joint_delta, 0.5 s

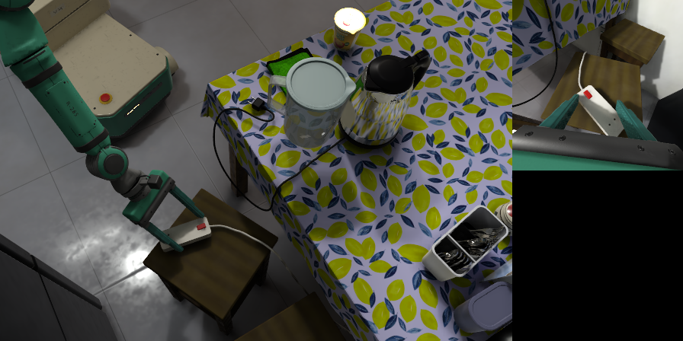R joints 57 59 -131 41 -1 13 84, 708 -331 505, 64 12 -75, 19 -98 0, 89. Camera 1053 -529 1622, -26 35 -90, 78 63 2

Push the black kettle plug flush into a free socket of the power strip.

R495497499491501506502495
